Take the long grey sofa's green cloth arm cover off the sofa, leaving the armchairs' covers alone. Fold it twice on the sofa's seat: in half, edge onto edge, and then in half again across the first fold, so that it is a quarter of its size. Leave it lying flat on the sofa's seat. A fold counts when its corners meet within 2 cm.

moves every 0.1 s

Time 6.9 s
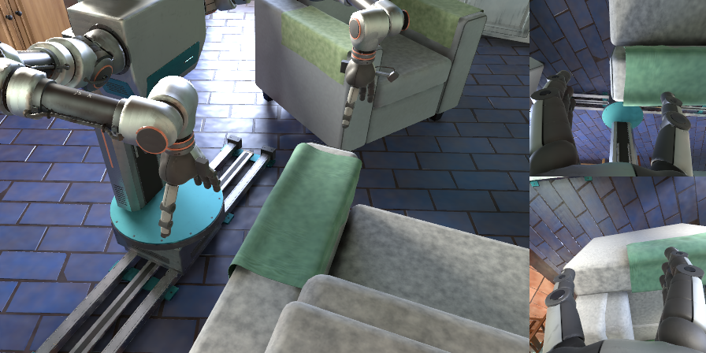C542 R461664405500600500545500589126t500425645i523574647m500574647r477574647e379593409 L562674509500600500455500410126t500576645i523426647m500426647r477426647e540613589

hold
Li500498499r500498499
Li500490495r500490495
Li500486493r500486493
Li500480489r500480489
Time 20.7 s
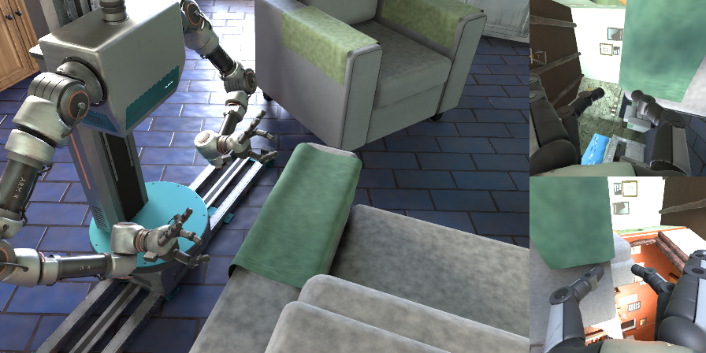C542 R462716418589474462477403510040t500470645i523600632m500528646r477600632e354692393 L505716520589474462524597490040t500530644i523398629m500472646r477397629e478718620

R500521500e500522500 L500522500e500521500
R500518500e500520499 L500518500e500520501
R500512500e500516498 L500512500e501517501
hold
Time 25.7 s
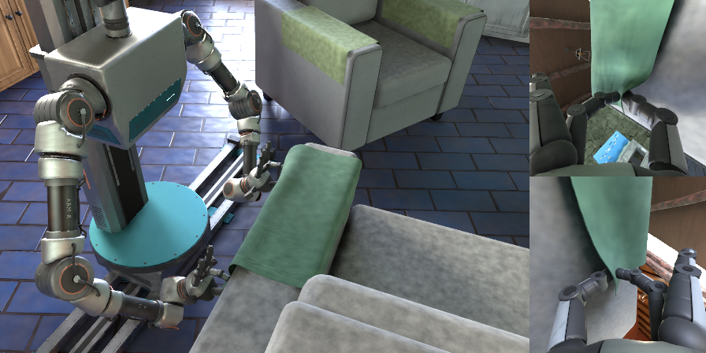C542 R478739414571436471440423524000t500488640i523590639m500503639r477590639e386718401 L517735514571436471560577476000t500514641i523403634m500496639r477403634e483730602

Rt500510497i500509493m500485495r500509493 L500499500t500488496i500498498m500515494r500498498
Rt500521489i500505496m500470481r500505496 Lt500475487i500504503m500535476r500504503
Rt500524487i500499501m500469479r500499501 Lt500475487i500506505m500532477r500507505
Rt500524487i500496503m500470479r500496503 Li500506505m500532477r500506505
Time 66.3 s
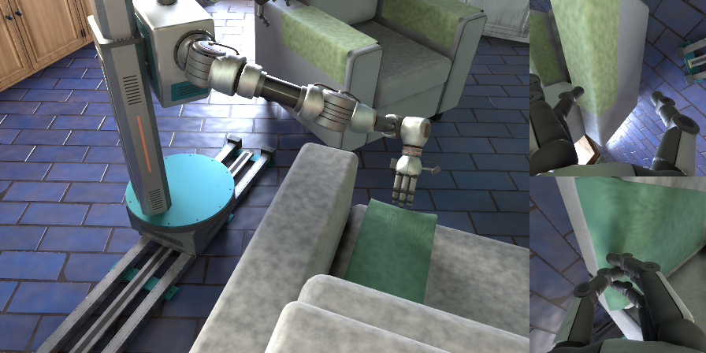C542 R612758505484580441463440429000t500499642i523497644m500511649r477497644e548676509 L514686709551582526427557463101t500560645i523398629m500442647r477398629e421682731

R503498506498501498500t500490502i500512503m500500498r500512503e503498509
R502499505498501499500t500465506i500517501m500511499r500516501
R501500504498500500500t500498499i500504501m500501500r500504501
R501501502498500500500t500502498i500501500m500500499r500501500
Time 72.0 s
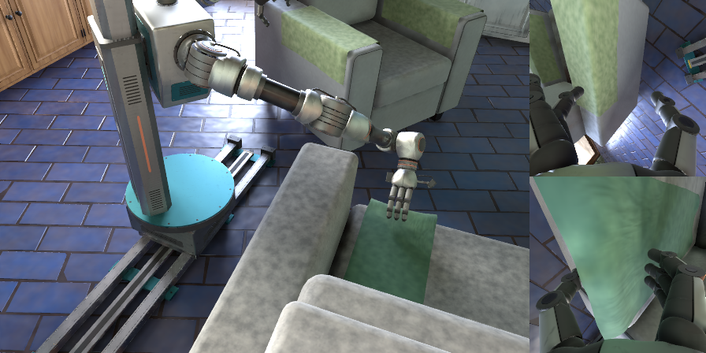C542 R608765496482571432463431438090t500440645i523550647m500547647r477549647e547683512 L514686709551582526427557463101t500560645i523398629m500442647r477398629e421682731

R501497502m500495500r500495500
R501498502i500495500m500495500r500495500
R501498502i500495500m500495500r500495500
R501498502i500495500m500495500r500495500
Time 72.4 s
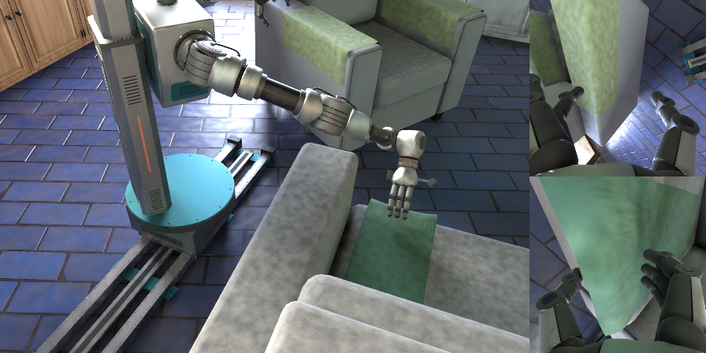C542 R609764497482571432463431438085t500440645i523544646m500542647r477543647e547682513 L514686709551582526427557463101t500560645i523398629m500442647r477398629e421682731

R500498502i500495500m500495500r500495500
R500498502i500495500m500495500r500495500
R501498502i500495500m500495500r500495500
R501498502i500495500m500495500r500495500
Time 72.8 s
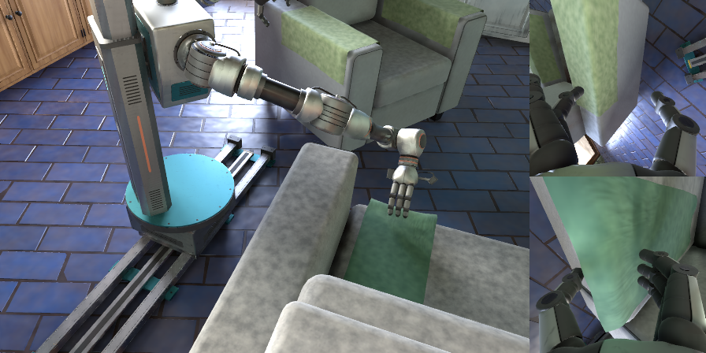C542 R609763498482571432463431438080t500440645i523539646m500537647r477538647e547682513 L514686709551582526427557463101t500560645i523398629m500442647r477398629e421682731

R501498502i500495500m500495500r500495500
R501498502i500495500m500495500r500495500
R501498503i500495500m500495500r500495500
R501497502i500495500m500495500r500495500e502495502
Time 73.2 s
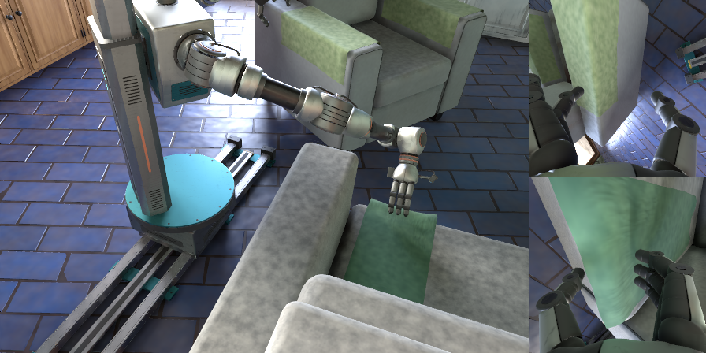C542 R609763499482571432463431437074t500440645i523533647m500531647r477532647e547681514 L514686709551582526427557463101t500560645i523398629m500442647r477398629e421682731

R501497502i500493500m500495500r500495500
R501498502i500495500m500495500r500495500
R501498502i500493500m500495500r500495500
R501498502m500495500r500495500
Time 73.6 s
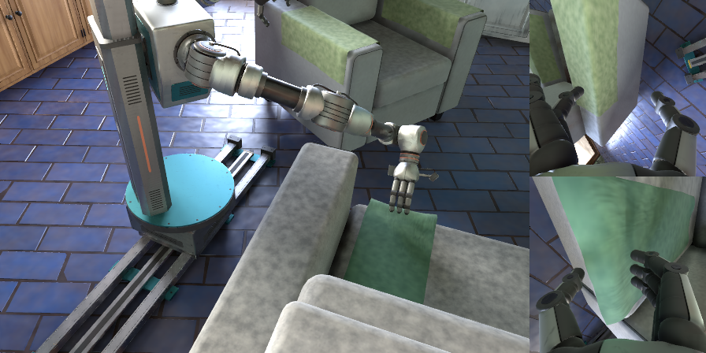C542 R610761500482571432463431438068t500440645i523526647m500525647r477527647e548680514 L514686709551582526427557463101t500560645i523398629m500442647r477398629e421682731

R501498502i500495500m500495500r500495500
R501498502i500495500m500495500r500495500
R501498502i500495500m500495500r500495500
R500498502i500495500m500495500r500495500
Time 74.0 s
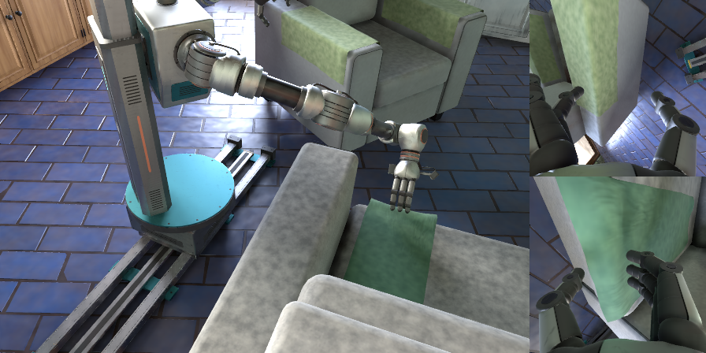C542 R610761500482571432463431438063t500440645i523521647m500520647r477522647e548680515 L514686709551582526427557463101t500560645i523398629m500442647r477398629e421682731

R500499502i500495500m500495500r500495500
R501499502i500495500m500495500r500495500
R501499503i500495500m500495500r500495500
R501499503i500495500m500495500r500495500
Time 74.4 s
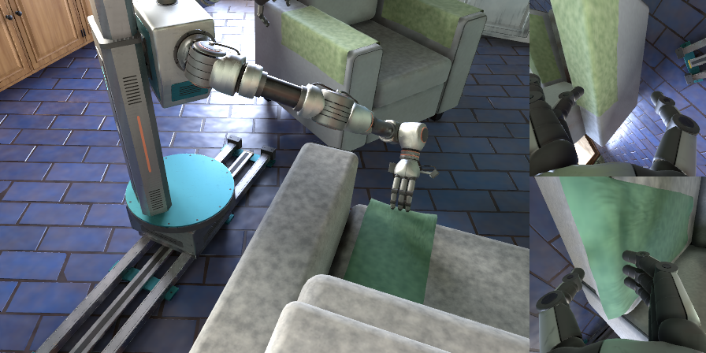C542 R610760502482571432463431438057t500440645i523515647m500514647r477515647e548680516 L514686709551582526427557463101t500560645i523398629m500442647r477398629e421682731

R501499502i500495500m500495500r500495500
Ri500495500m500495500r500495500
Ri500495500m500495500r500495500
Ri500495500m500495500r500494500
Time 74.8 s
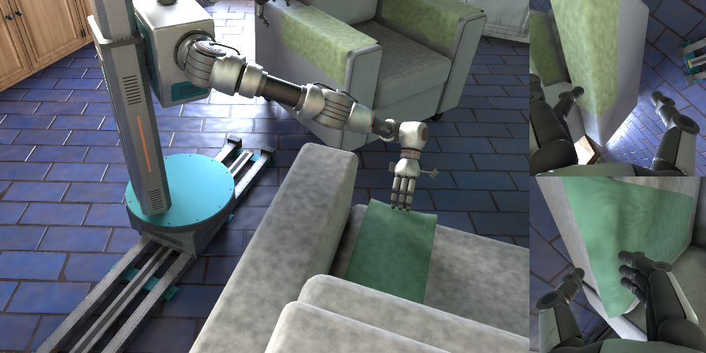C542 R611760502482571432463431438052t500440645i523510647m500509647r477511647e548680516 L514686709551582526427557463101t500560645i523398629m500442647r477398629e421682731

Ri500495500m500495500r500494500
R500499501t500510501i500498499m500498499r500498499
Rt500522500i500495497m500494497r500495497
Rt500509500i500498500m500498500r500498500
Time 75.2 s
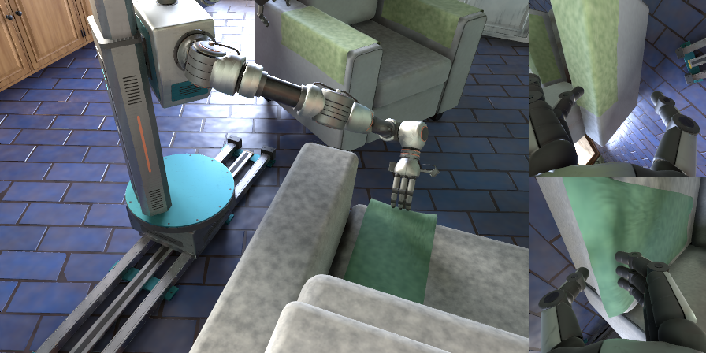C542 R611760502482571432463431438036t500451645i523505645m500504645r477505645e548680516 L514686709551582526427557463101t500560645i523398629m500442647r477398629e421682731

Rt500508500
Rt500504499
hold
Rt500505500
Rt500505500
Rt500505500i500497500m500497500r500497500
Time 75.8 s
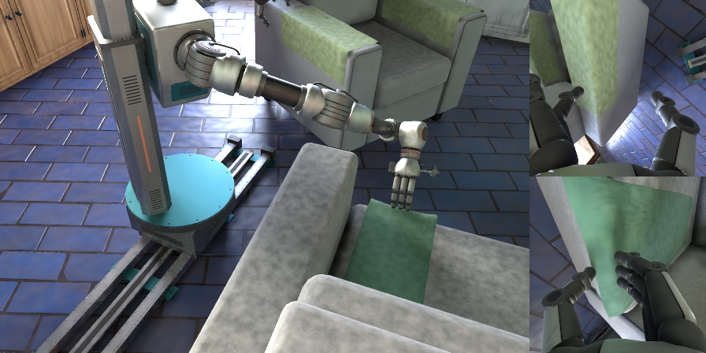C542 R611760502482571432463431438028t500458645i523505647m500504647r477504647e548680516 L514686709551582526427557463101t500560645i523398629m500442647r477398629e421682731

Rt500505500i500495500m500496500r500496500
Rt500505500i500496500
Rt500505500
Rt500505500
Rt500505500
Rt500505500
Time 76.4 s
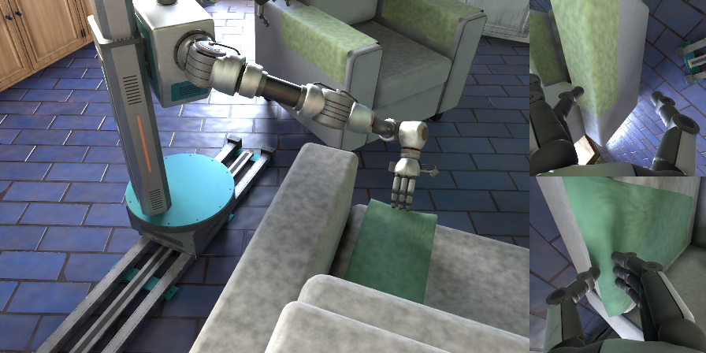C542 R611760502482571432463431438017t500466645i523500647m500500647r477501647e548680516 L514686709551582526427557463101t500560645i523398629m500442647r477398629e421682731

Rt500505500
Rt500505500
Rt500505500
Rt500505500
Rt500505500
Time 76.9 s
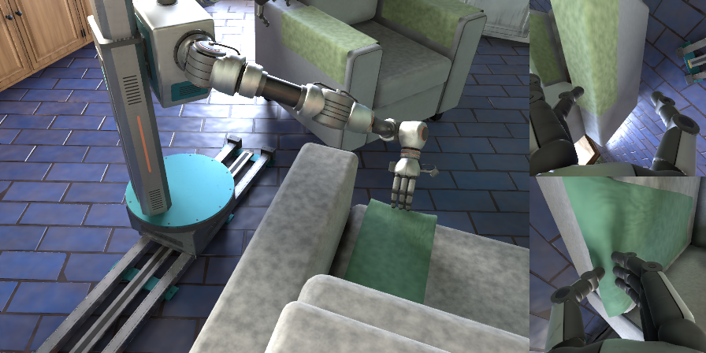C542 R611760502482571432463431438011t500472645i523500647m500500647r477501647e548680516 L514686709551582526427557463101t500560645i523398629m500442647r477398629e421682731

Rt500505500
Rt500505500
Rt500505500
Rt500505500
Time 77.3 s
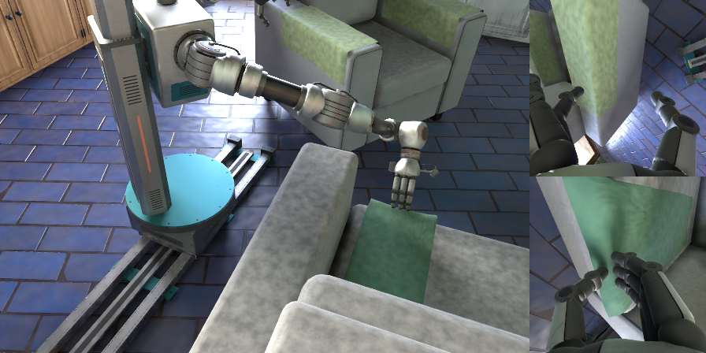C542 R611760502482571432463431438006t500477645i523500647m500500647r477501647e548680516 L514686709551582526427557463101t500560645i523398629m500442647r477398629e421682731

Rt500505500
Rt500505500
Rt500505500
Rt500505500
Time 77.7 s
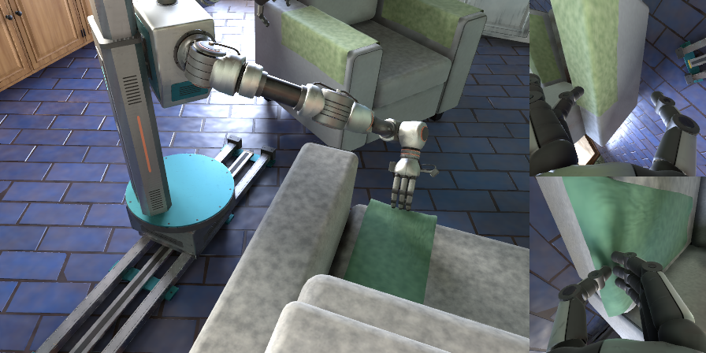C542 R611760502482571432463431438001t500482645i523500647m500500647r477501647e548680516 L514686709551582526427557463101t500560645i523398629m500442647r477398629e421682731

Rt500505500
Rt500505500
Rt500505500
Rt500506500
Rt500506499
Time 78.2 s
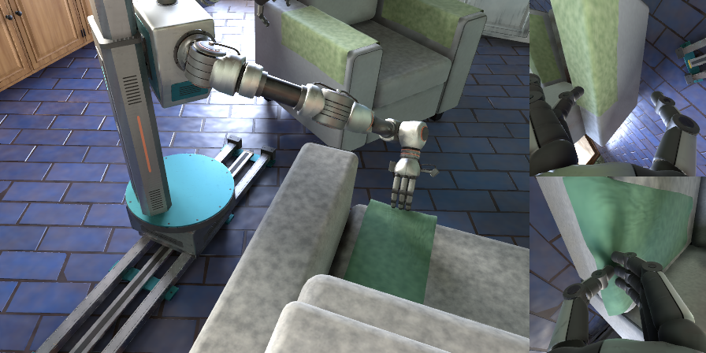C542 R611760502482571432463431437000t500486646i523500647m500501647r477501647e548680516 L514686709551582526427557463101t500560645i523398629m500442647r477398629e421682731

Rt500507499
Rt500507499
Rt500507499
Rt500508499
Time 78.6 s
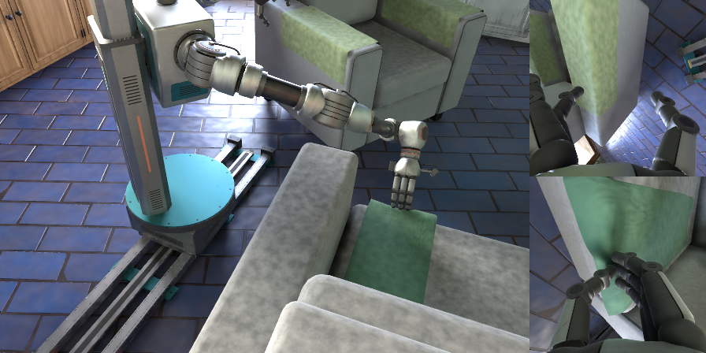C542 R611760502482571432463431437000t500489646i523500647m500504648r477501647e548680516 L514686709551582526427557463101t500560645i523398629m500442647r477398629e421682731

Rt500508499
Rt500508498
Rt500512494i500495498m500492496r500494497
Rt500523487i500489495m500485493r500488494
R500501498t500532478i500484491m500479488r500483490
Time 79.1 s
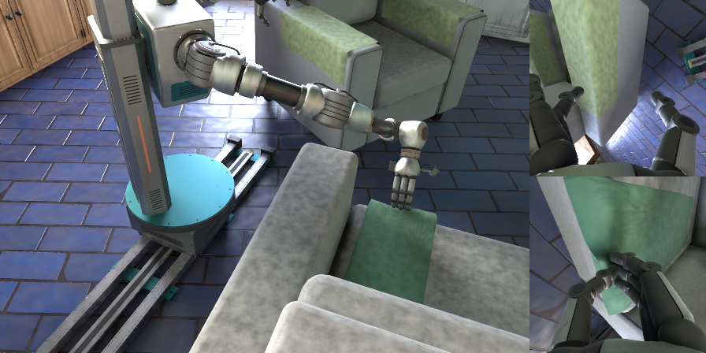C542 R611759502482571432463431437000t500493645i523497645m500505649r477499646e548680516 L514686709551582526427557463101t500560645i523398629m500442647r477398629e421682731

Rt500531478m500478488
Rt500528480r500488493 L500500500
Rt500523483i500498499r500495497
Rt500519486
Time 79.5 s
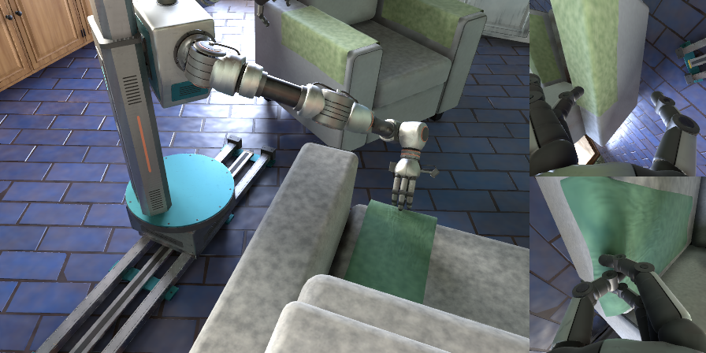C542 R611760502482571432463431438000t500504640i523484638m500511650r477485638e548680516 L514686709551582526427557463101t500560645i523398629m500442647r477398629e421682732

Rm500472487r500500501
hold
Rt500520486
hold
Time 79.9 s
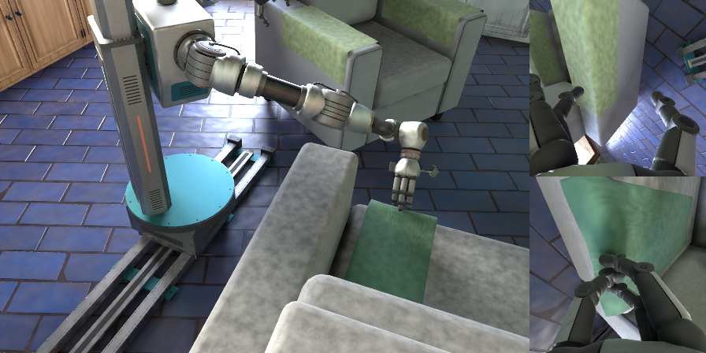C542 R611760502482571432463431438000t500503641i523485638m500512650r477485639e548680517 L514686709551582526427557463101t500560645i523398629m500442647r477398629e421682732

Rm500470486
hold
Rt500520485
hold
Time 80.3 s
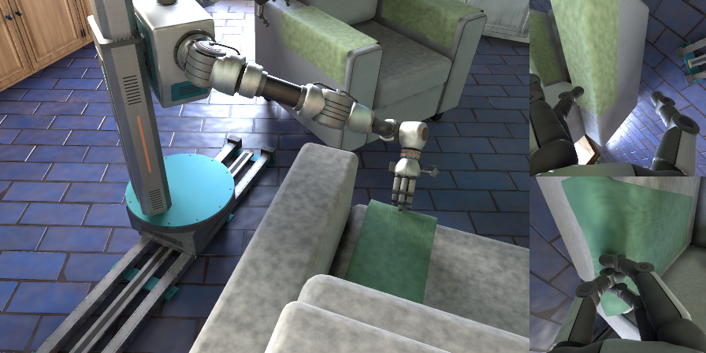C542 R611760502482571432463431438000t500504642i523485638m500513651r477485639e548680517 L514686709551582526427557463101t500560645i523398629m500442647r477398629e421682732

hold
hold
hold
hold
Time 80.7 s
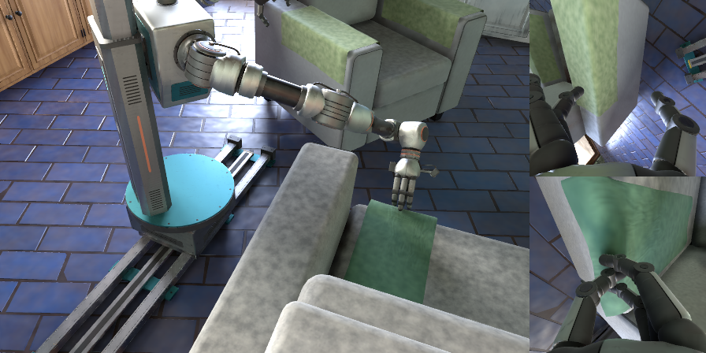C542 R611760502482571432463431438000t500505641i523485638m500513651r477485639e548680517 L514686709551582526427557463101t500560645i523398629m500442647r477398629e421682732

hold
hold
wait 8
Rm500469485
hold
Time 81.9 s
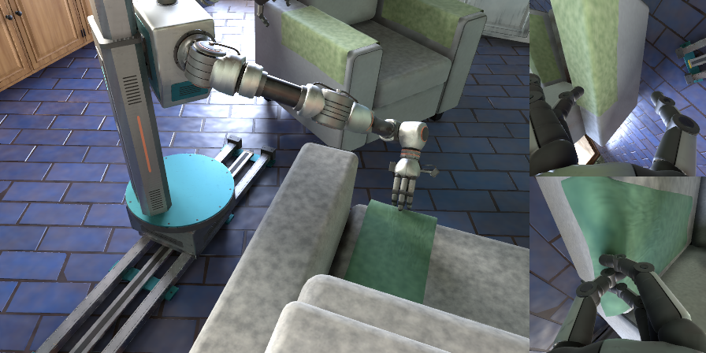C542 R611760502482571432463431438000t500505641i523485638m500513651r477485639e548680517 L514686709551582526427557463101t500560645i523398629m500442647r477398629e421682732

hold
hold
hold
hold
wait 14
